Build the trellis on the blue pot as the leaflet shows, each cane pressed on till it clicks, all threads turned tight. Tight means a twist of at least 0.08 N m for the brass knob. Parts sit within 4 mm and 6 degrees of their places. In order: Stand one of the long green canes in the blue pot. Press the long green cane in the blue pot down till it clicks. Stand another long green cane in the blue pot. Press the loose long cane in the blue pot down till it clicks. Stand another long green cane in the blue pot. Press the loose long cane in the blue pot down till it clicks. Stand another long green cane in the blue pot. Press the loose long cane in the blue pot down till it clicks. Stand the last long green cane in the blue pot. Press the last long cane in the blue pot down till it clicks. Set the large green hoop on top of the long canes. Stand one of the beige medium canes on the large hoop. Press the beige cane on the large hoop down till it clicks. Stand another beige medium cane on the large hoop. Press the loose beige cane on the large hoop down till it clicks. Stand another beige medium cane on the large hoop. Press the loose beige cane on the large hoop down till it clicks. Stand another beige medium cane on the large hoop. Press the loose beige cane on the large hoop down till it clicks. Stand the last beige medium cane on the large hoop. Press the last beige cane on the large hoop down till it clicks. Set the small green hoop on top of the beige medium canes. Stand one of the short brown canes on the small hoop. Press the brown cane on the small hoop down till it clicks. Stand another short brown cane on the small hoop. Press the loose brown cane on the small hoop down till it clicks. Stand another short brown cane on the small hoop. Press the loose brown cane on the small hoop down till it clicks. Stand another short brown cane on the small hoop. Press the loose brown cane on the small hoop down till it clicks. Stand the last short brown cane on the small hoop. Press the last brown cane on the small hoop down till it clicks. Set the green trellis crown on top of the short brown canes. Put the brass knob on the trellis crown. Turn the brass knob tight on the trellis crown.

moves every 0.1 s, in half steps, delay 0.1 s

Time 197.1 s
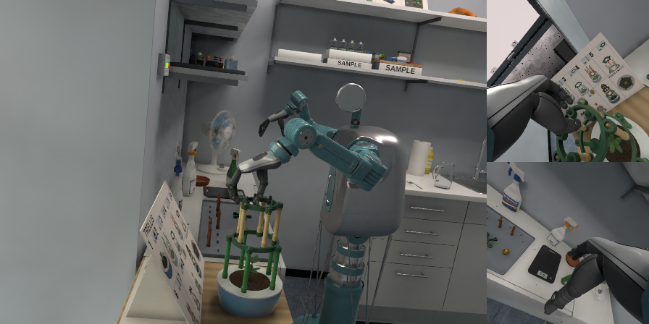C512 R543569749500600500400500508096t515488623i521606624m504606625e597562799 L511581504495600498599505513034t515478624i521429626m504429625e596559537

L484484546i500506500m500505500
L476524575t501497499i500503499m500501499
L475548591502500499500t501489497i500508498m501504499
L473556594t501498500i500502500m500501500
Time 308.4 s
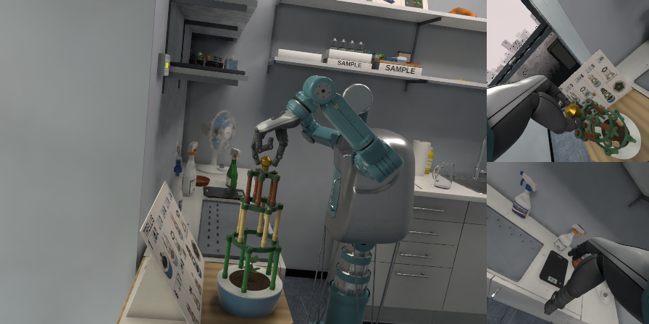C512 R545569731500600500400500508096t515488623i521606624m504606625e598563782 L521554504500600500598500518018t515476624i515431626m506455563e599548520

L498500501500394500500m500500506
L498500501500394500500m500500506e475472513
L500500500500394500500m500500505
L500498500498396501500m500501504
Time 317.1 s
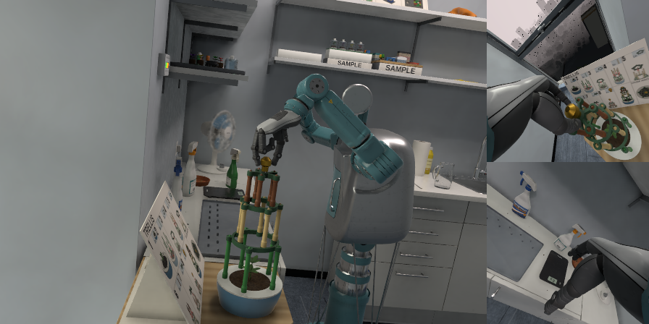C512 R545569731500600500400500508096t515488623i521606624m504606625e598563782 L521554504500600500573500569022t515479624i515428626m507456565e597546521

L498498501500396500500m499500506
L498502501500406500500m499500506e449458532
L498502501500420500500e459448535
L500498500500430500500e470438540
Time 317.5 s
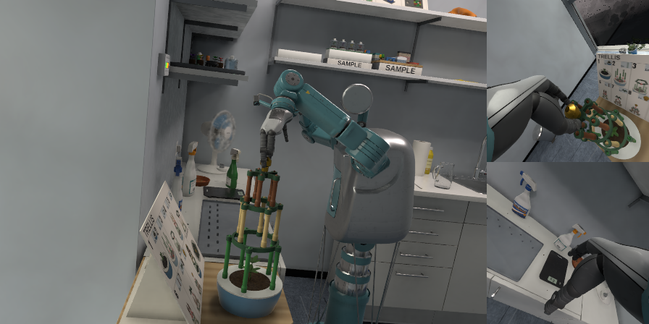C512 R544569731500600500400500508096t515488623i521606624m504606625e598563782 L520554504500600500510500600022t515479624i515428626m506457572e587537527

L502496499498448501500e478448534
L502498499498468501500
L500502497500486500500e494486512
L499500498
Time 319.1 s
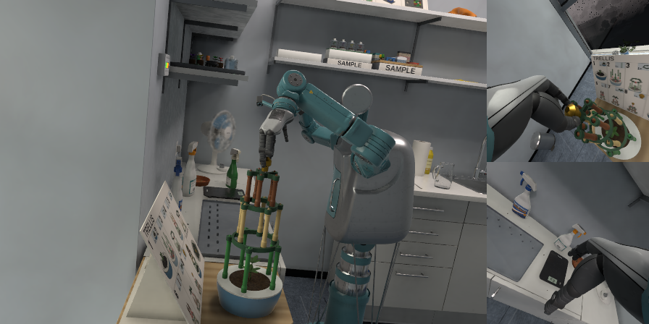C512 R545569731500600500400500508096t515488623i521606624m504606625e598563782 L520554504500600500542500591013t516473624i515434625m506456571e595540523

L500500500499606498500m500500497
L500500500500606500500m500500497
L502500499500606500500
L502500499500606500500t500482495m500500497
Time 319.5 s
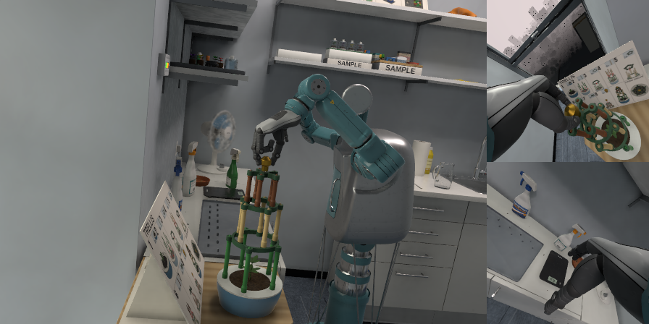C512 R545569731500600500400500508096t515488623i521606624m504606625e598563782 L520554504500600501596499527012t516472624i515434625m506456568e600548520

L500500500500600500500
L498500501500572503500m500500497
L498500501498542501500
L500498500500518500500
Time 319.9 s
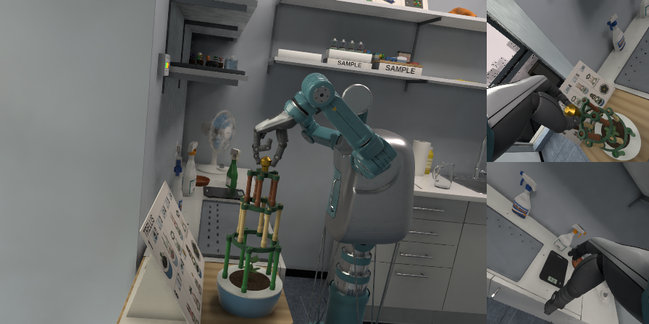C512 R545569731500600500400500508096t515488623i521606624m504606625e598563782 L520554504500600501594501467012t515473624i515434625m506456564e594543523

L500498500500506500500m500499499
hold
hold
L500500500499496498500t500486496i502514496
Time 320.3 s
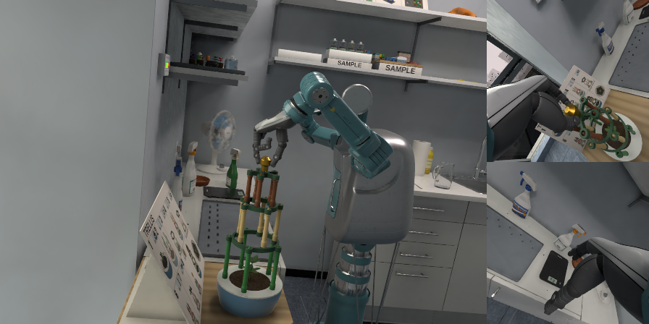C512 R545569731500600500400500508096t515488623i521606624m504606625e598563782 L520554504500600501592500462013t515473624i515434625m506455563e593542523

L500502500499490498500t500495499i501505499
L500500500500478500500t500501500i500499500
L500500500501464502500t500501500i500499500
L500500500500436500500t500502500i500498500
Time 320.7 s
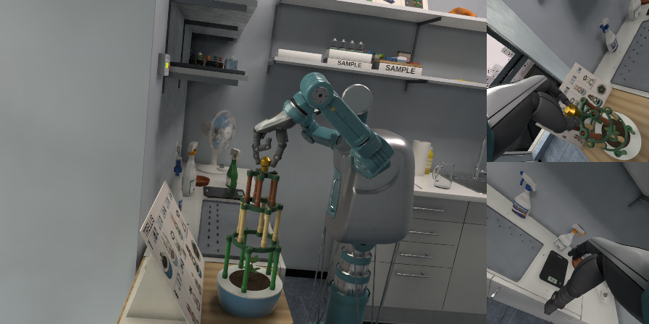C512 R545569731500600500400500508096t515488623i521606624m504606625e598563782 L520554504500600500596500473015t515474624i515432626m506455563e596545522

L501500502500410500500t501502500i500498500
L501500502500396500500t501504500i500496500m500501502
L500500500500394500500t500504500m500501506
L499500498500394500500
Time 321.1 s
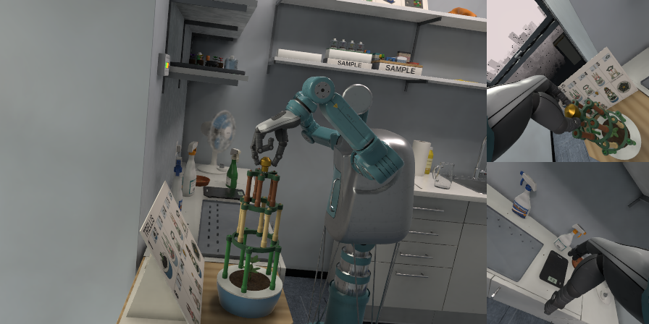C512 R545569731500600500400500508096t515488623i521606624m504606625e598563782 L520554504500600500596500527019t515476624i515430626m506456564e600549520

L500500500500394500500t500501500m500500506e472472513
L498500501500392500500m500500506
L498498501498396501500
L498500501500408500500e449458532
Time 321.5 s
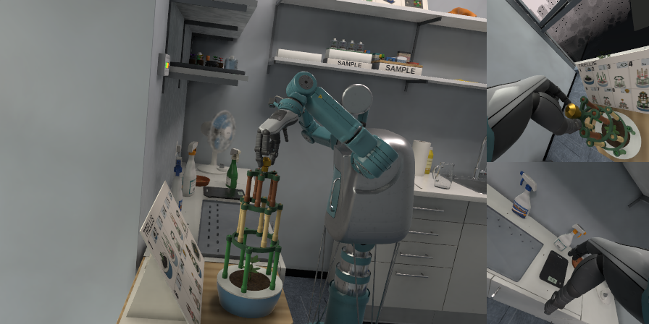C512 R545569731500600500400500508096t515488623i521606624m504606625e598563782 L521554504500600500549500587022t515479624i515427626m506457571e595544522

L498502501500420500500e459448535
L500500500500430500500e470438540
L502498499498448501500e478448534
L502496499498468501500
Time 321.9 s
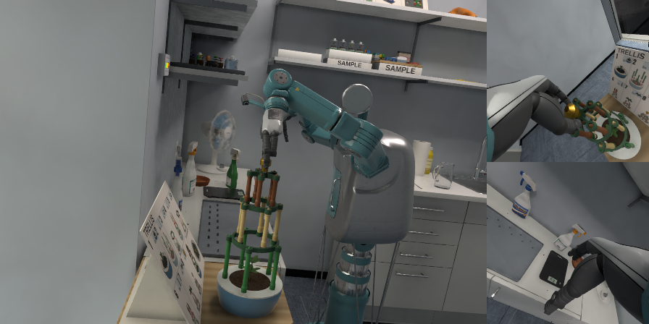C512 R545569731500600500400500508096t515488623i521606624m504606625e598563782 L520554505500600500491500600022t515479624i515427626m506457574e586534529

L502500499500486500500
hold
hold
Li500502500
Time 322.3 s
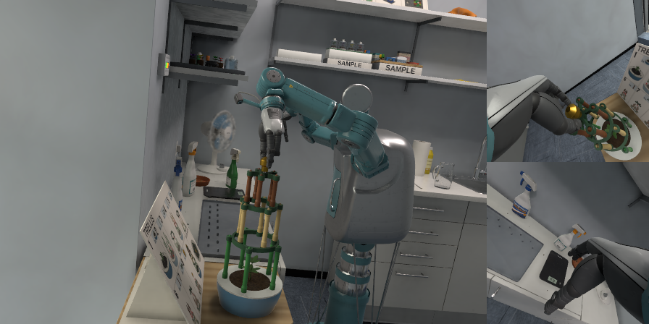C512 R545569731500600500400500508096t515488623i521606624m504606625e598563782 L521554504500600500476500597022t515479624i515427626m506457574e583530532

L498500501500504500500t500494500i500506500
L497500500500510500500t500490500e510496497
L500500500500522500500t500495500i500506500
L500500500500536500500t500501500i500502500
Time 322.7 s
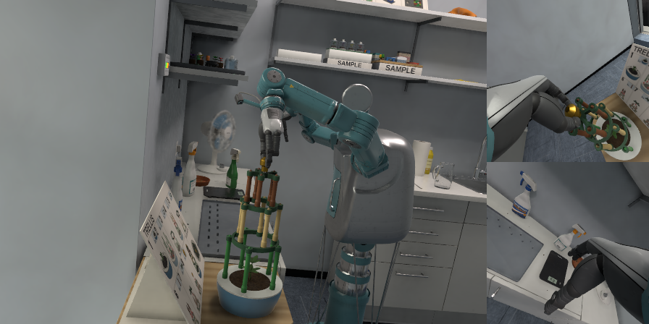C512 R545569731500600500400500508096t515488623i521606624m504606625e598563782 L520554504500600500484500599014t515473625i515431626m506457574e585530531

L500502500501564502500t500495499i501509498m500500499e540544460
L500502500501590502500t501487496i502515495m500500497
L502500499500604500500t501482495i503519494e548568457
L500500500500606500500m500500497
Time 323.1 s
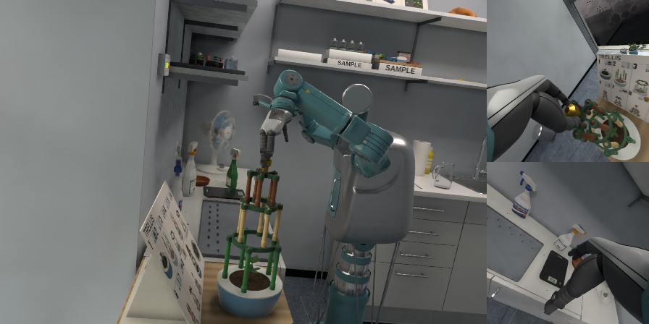C512 R545569731500600500400500508096t515488623i521606624m504606625e598563782 L520554505500600500542500591013t516473624i516434625m506457571e595541523

L502500499500606500500t501482495m500500497
L502498499500606500500m500500497
L502498499500606500500m500500497
L500500500500606500500
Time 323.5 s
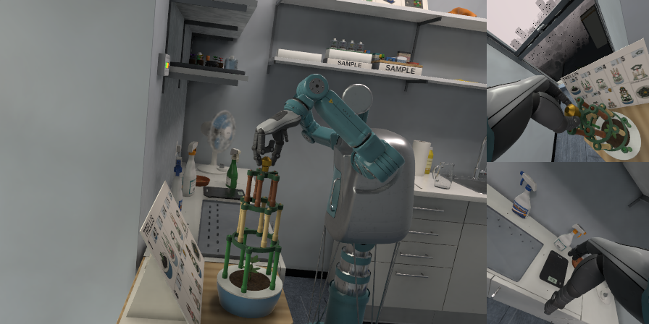C512 R545569731500600500400500508096t515488623i521606624m504606625e598563782 L520554504500600500590500545013t516473624i516434625m506456568e600548520

L500500500500606500500m500500497
L500500500500600500500
L498500501498572501500m500500497
L498500501498542501500
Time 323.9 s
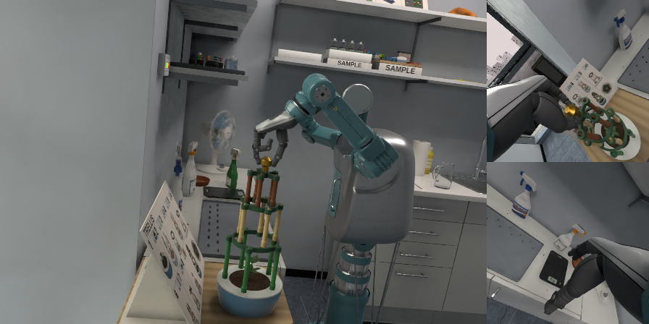C512 R545569731500600500400500508096t515488623i521606624m504606625e598563782 L520554504500600501597500474013t516473624i516434625m506456565e597545521

L500500500500518500500
L500498500500506500500t501487497i501512497m500499499
Lt500492498i500508498
Lm500499499
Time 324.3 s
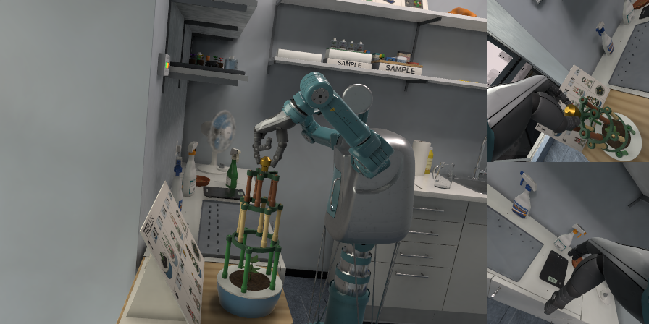C512 R545569731500600500400500508096t515488623i521606624m504606625e598563782 L520554504500600501592500462014t516473624i516434625m506456563e593542523

hold
hold
L500500500500496500500t500496499i500504499
L500502500500490500500t500499500i501500500
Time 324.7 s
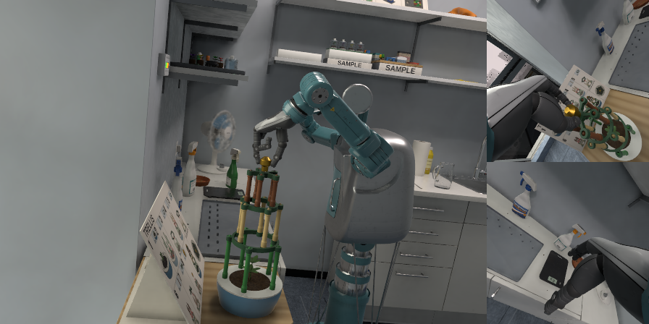C512 R545569731500600500400500508096t515488623i521606624m504606625e598563782 L520554504500600500593500463014t516474624i515434625m506455562e593542523

L500500500500478500500t500501500i500499500
L502500499500464500500t500502500i500498500
L502500499500436500500t500502500i500498500
L500500500500410500500t500503500i500497500
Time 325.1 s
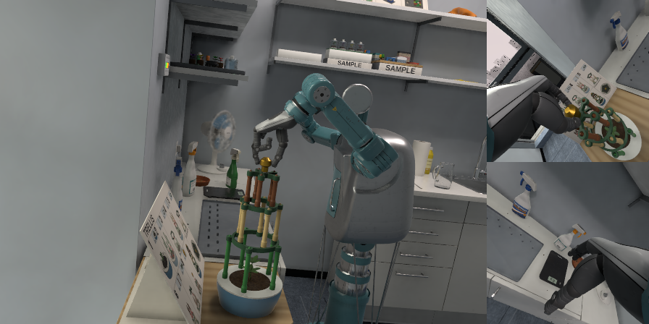C512 R545569731500600500400500508096t515488623i521606624m504606625e598563782 L520554504500600500600500490018t515476624i515431626m506455562e598546521

L501500502500396500500t500503500i500497500
L498500501500394500500i500497500m500500502
L498500501500394500500m500501506
L498500501500394500500
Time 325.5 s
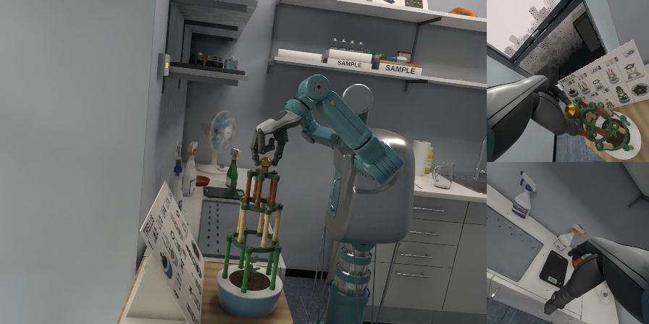C512 R545569731500600500400500508096t515488623i521606624m504606625e598563782 L520554504500600500584500554022t515478624i515428626m506455564e600549520

L500500500501394502500m500500506e463462520
L500500500500396500500m500500506
L500498500500406500500m500500505
L497502502500420500500e459450535
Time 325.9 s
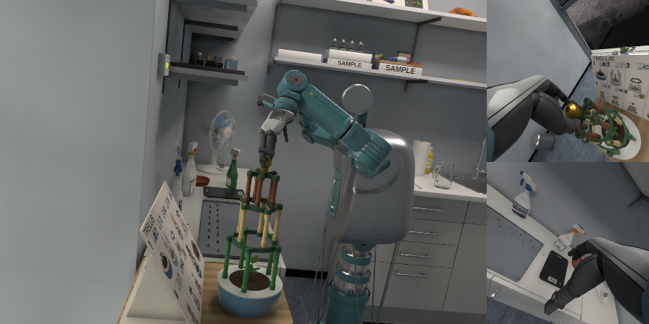C512 R545569731500600500400500508096t515488623i521606624m504606625e598563782 L520554504500600500524500597022t515479624i515427626m506456572e592542524

L498502501500430500500e470436540
L503496498498448501500m500500501e478446534
L502498499498468501500
L499500498500486500500
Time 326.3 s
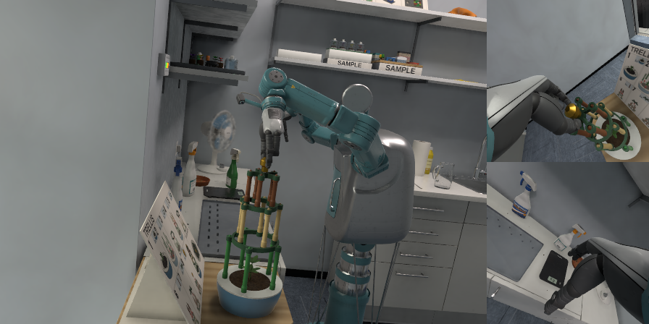C512 R545569731500600500400500508096t515488623i521606624m504606625e598563782 L520554504499600500480500598022t515479624i515427626m506456574e585531531

hold
hold
Li500501500
L500502500500504500500t500494500i500506500
L500502500500510500500t500490500
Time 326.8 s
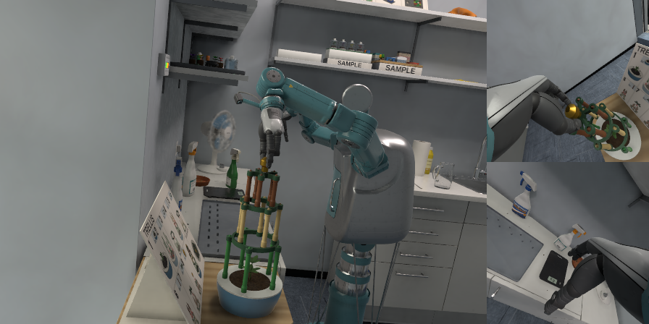C512 R545569731500600500400500508096t515488623i521606624m504606625e598563782 L520554504500600500476500597022t515479624i515427626m506456574e583530532

L500500500500522500500t500495500i500506500
L500500500500536500500t500499500i500501500
L500500500500564500500t500495499i501509498m500500499
L500500500500592500500t501488497i502515496m500500497e551556455
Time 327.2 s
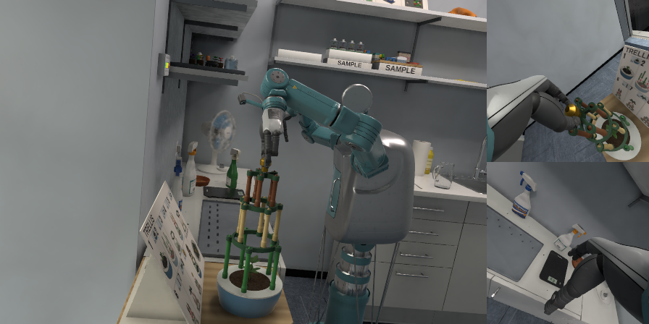C512 R545569731500600500400500508096t515488623i521606624m504606625e598563782 L520554504500600500497500600015t515474625i515431626m506456574e589534528

L500500500501604502500t501482495i502519494
L502500499500604500500t501482494m500500497
L500500500500606500500t501481494i503519494m500500497
L500500500500606500500m500500497
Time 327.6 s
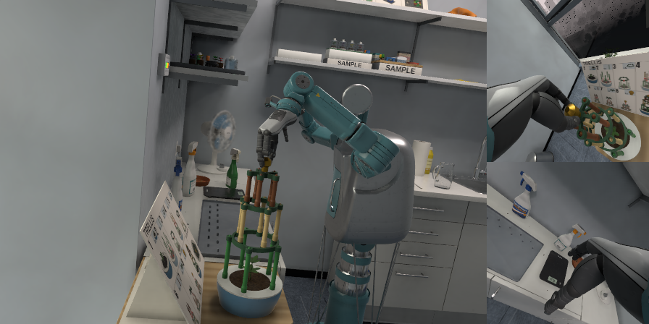C512 R545569731500600500400500508096t515488623i521606624m504606625e598563782 L520554504500600500558500581012t516472624i515434625m507456571e597544521

L502500499500606500500m500500497
L502500499500606500500
L500500500500606500500m500500497
L500498500500600500500
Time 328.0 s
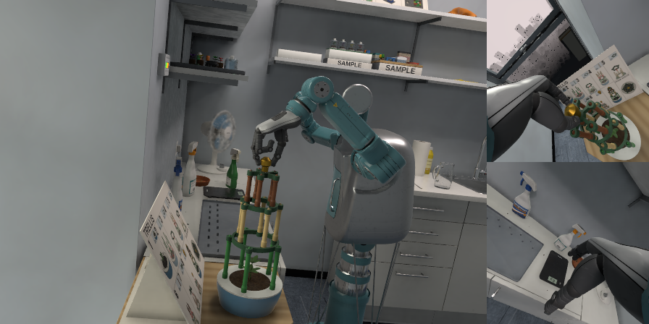C512 R545569731500600500400500508096t515488623i521606624m504606625e598563782 L520554504500600501599500517012t516472624i516434625m507456567e600548520

L498498501498574501500m500500497
L498500501498542501500
L500500500500518500500
Lm500499498
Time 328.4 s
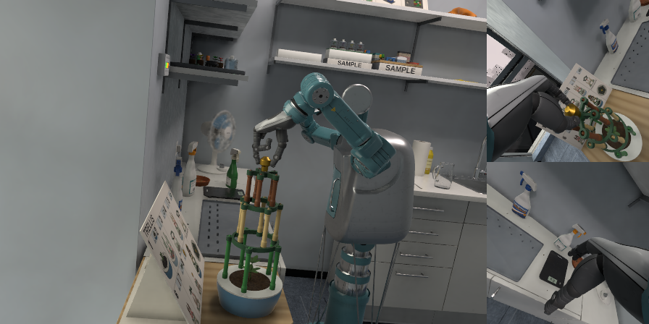C512 R545569731500600500400500508096t515488623i521606624m504606625e598563782 L520554504500600500593500463012t516472624i516434625m507456564e593542523

hold
hold
L500500500499496498500t501491498i501510498m500500501
L500500500500490500500t501500500i500501500
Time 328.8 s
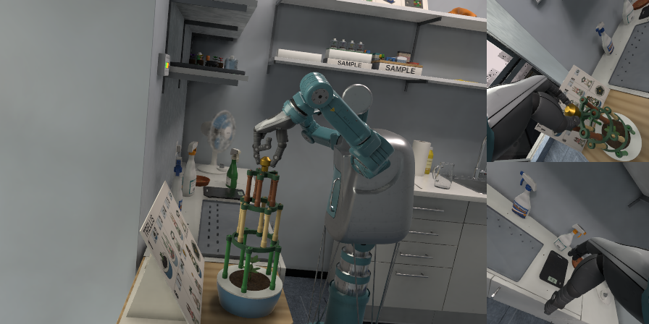C512 R545569731500600500400500508096t515488623i521606624m504606625e598563782 L520554504500600501592500462013t515472624i516434625m507455562e593542523

L501500502500478500500t500501500i500499500
L502500499500464500500t500502500i500499500
L502500499500436500500t500501500i500498500
L500500500500410500500t500502500i500498500
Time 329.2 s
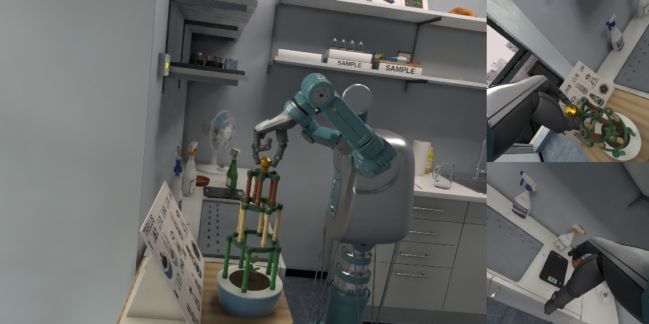C512 R545569731500600500400500508096t515488623i521606624m504606625e598563782 L520554504501600501598500482016t515475624i516431626m507455564e598546521

L501500502500396500500t500504500i500496500m500501504
L498500501500394500500m500500506
L498502501500394500500m500500506
L498500501500394500500m500500506
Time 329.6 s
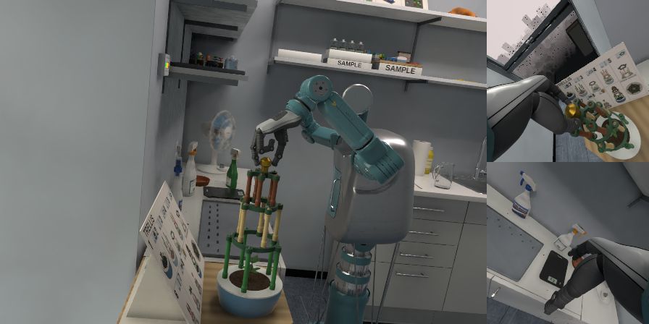C512 R545569731500600500400500508096t515488623i521606624m504606625e598563782 L521554504500600500589499545021t515478624i516428626m507456567e600549520

L500500500500394500500i499500499m500501505
L499500498500396500500e448458528
L497500500500406500500
L498500501500420500500e459446535
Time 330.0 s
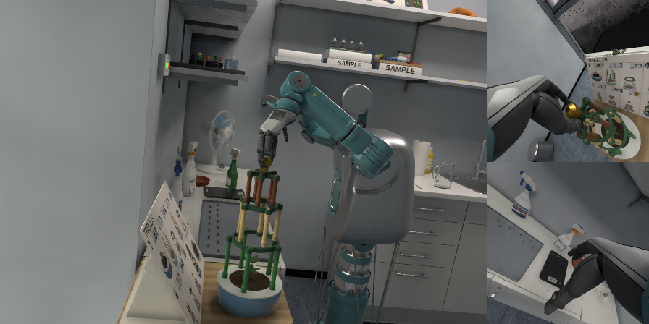C512 R545569731500600500400500508096t515488623i521606624m504606625e598563782 L520554504500600501524499597022t515479624i515428625m507457574e589540525

L500502503500430500500e471438538
L502496499498448501500e480446534
L502496499498468501500
hold
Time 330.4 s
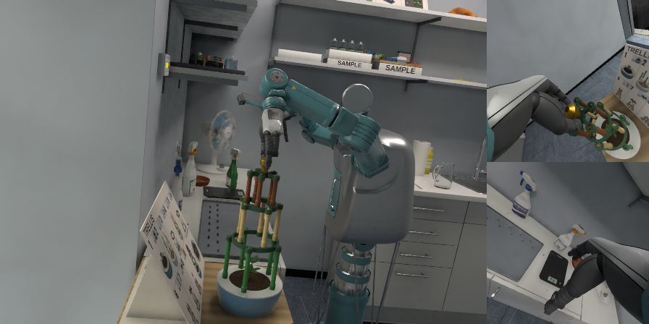C512 R545569731500600500400500508096t515488623i521606624m504606625e598563782 L520554505500600500482500598022t515479624i515427625m507457574e585531531

L500502497500496500500
hold
L500500500
Lt500499500i500499500
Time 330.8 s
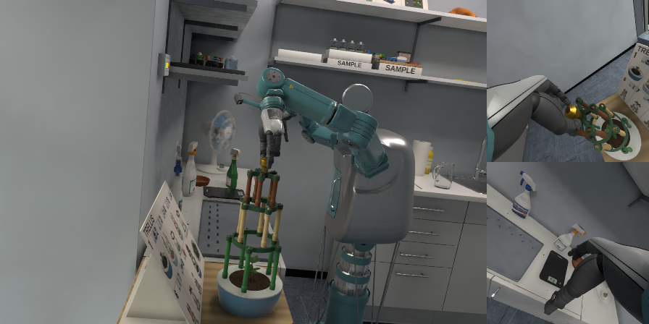C512 R545569731500600500400500508096t515488623i521606624m504606625e598563782 L520554504499600500476500597022t515479624i515427625m507457574e584530532

L498500501500504500500t500494500i500505500
L498500501500508500500t500490500i501511500
L500500500500516500500t500497500i501503500
L500500500500528500500t500492498i501507498m500500498
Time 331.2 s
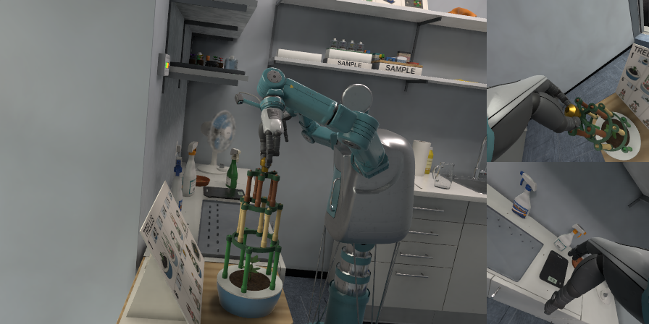C512 R545569731500600500400500508096t515488623i521606624m504606625e598563782 L520554504500600500482500598014t515474625i515432626m507457574e585531531

L500502500500554500500t501485496i502513496m500500497
L500502500502582499500t501486496m500500497e551550458
L502500499500600500500t500493498i500506499m500500497
L502500499500604500500t501492498i501508498m500500497
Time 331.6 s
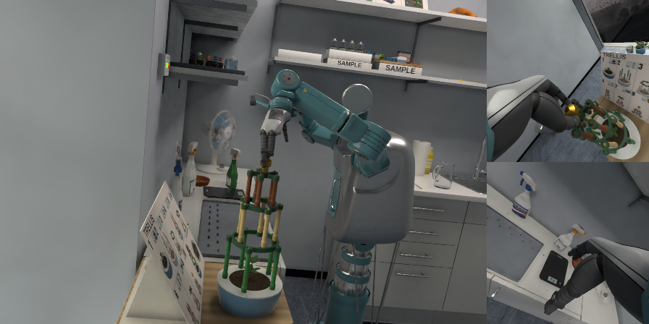C512 R545569731500600500400500508096t515488623i521606624m504606625e598563782 L520554504500600500535500594013t516472624i516433625m507457570e594539524

L500500500500604500500t500489497i501510497m500500497e535556474
L500500500500606500500t501487497i502512497m500500497
L502502499500606500500t501486496i502514496m500500497
L502500499500606500500t501485495i502514496m500500497
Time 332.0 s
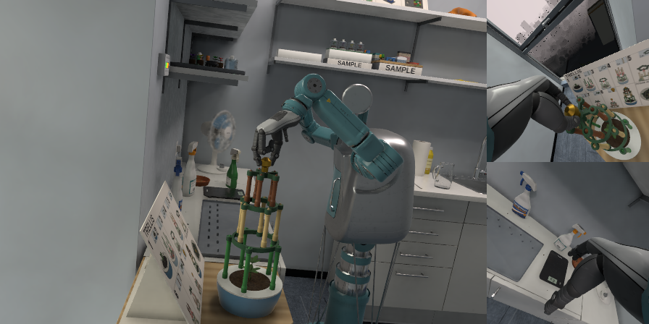C512 R545569731500600500400500508096t515488623i521606624m504606625e598563782 L520554504500600500590500543012t516472624i516433625m507457567e600549520

L499500498500606500500t501483495i502516496m500500497
L499500498500606500500m500499498
L500500500500586500500
L498500501498554501500
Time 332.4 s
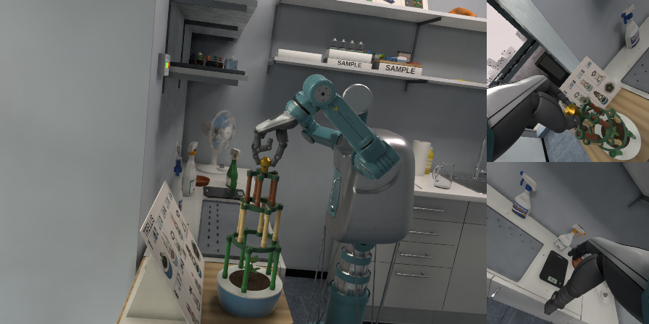C512 R545569731500600500400500508096t515488623i521606624m504606625e598563782 L520554504500600501598500479012t516472624i516433625m507456564e597546521

L500500500498526501500
L500500500t500486496i501513496m500499499
Lt500492498i501508498
Lt499494499i500506499
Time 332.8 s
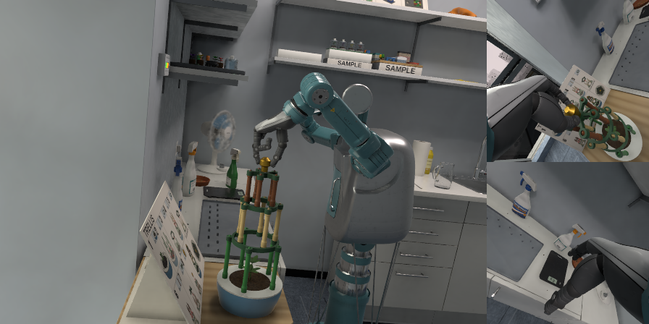C512 R545569731500600500400500508096t515488623i521606624m504606625e598563782 L520554504500600500592500462013t516472624i515433625m507455563e593543523

hold
Lt500495499i501505499
L500500500500496500500t500498500i500501500
L500502500500490500500t501500500i500499500
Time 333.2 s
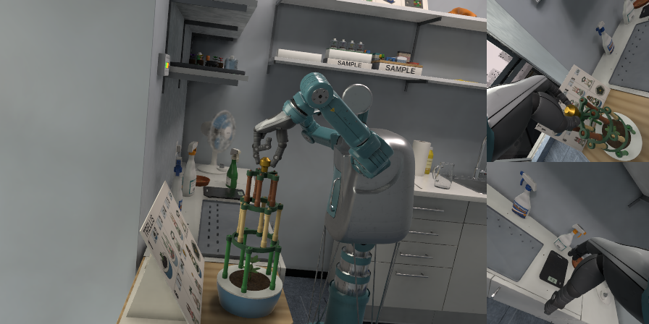C512 R545569731500600500400500508096t515488623i521606624m504606625e598563782 L520554504500600500593500463015t516473624i515432625m507455563e593543523

L500502500500478500500t500501500i500499500
L500500500500460500500t500501500i500498500
L502500499502432499500t500502500i500497500
L500500500502408499500t500503500
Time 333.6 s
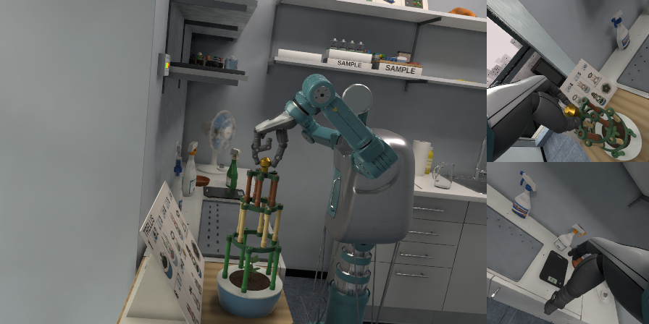C512 R545569731500600500400500508096t515488623i521606624m504606625e598563782 L520554504500600500600500492017t516475624i515430625m507455563e598547520

L500500500500396500500m500501502
L498500501500394500500t500503500m500501506
L500500500500394500500m500502507e488482507
L498500501500394500500i500499500m500501507
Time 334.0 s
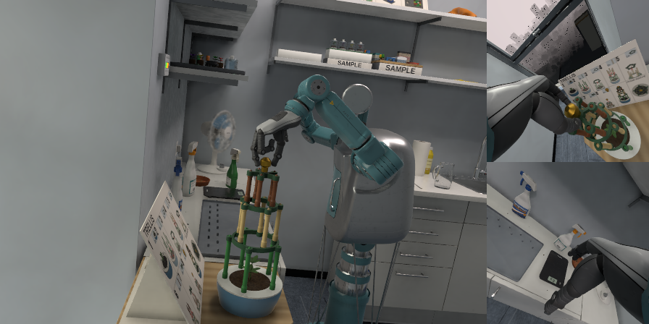C512 R545569731500600500400500508096t515488623i521606624m504606625e598563782 L520555504501600501583499555021t516478624i515428625m507456567e599549520

L500498500498394501500m500500506
L497500500500396500500
L497500500500408500500e452458533
L498502501500422500500e462444536
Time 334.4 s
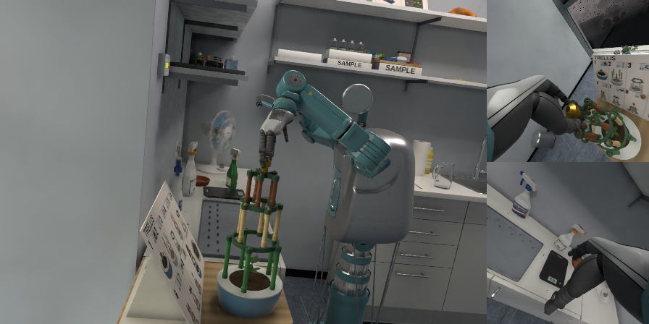C512 R545569731500600500400500508096t515488623i521606624m504606625e598563782 L520555504500600500515500599022t516478624i515427625m507456574e589540525

L501500502500432500500e471438538
L502496499498450501500e478450534
L502498499498470501500
hold
